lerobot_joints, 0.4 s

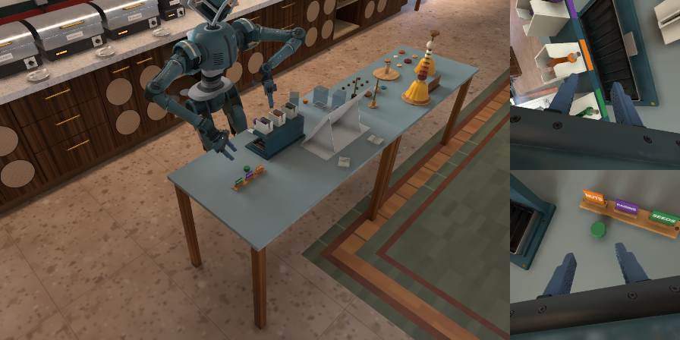R joints 78 70 -105 93 -77 28 -22, 518 -334 105, 46 39 -79, 57 -82 -7, 56. L joints 90 40 -114 131 26 -57 -15, 425 53 181, 59 -37 -71, -52 49 -69, 48. Torso joints 443. Base. Camera 1734 -1338 1362, -55 52 -66, 70 71 -2
{"right_j1.pos": 77.5, "right_j2.pos": 69.7, "right_j3.pos": -105.0, "right_j4.pos": 93.2, "right_j5.pos": -77.5, "right_j6.pos": 28.4, "right_j7.pos": -21.5, "right_grip.pos": 51, "left_j1.pos": 89.8, "left_j2.pos": 40.2, "left_j3.pos": -114.4, "left_j4.pos": 130.7, "left_j5.pos": 26.1, "left_j6.pos": -56.9, "left_j7.pos": -15.3, "left_grip.pos": 43, "t1.pos": 442.6, "forward.pos": 0.0, "left.pos": 0.0, "turn_left.pos": 0.0}

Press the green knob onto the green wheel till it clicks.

{"right_j1.pos": 68.1, "right_j2.pos": 63.1, "right_j3.pos": -100.3, "right_j4.pos": 83.5, "right_j5.pos": -66.6, "right_j6.pos": 22.0, "right_j7.pos": -42.4, "right_grip.pos": 51, "left_j1.pos": 101.4, "left_j2.pos": 51.7, "left_j3.pos": -117.1, "left_j4.pos": 127.7, "left_j5.pos": 65.9, "left_j6.pos": -56.1, "left_j7.pos": -26.6, "left_grip.pos": 43, "t1.pos": 442.7, "forward.pos": 0.2, "left.pos": 0.0, "turn_left.pos": 0.0}
